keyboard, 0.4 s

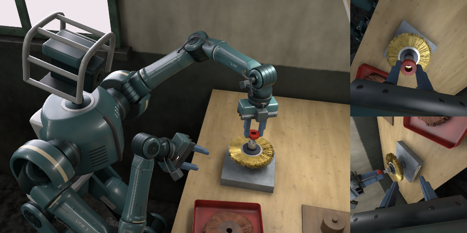R 60 803 845, 71 60 37, -53 80 -27, 50. L 236 777 938, -2 100 0, 99 2 16, 35. Base. Camera 1800, -1 60 80, 100 2 0

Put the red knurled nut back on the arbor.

L> d1 f3 q6 x35
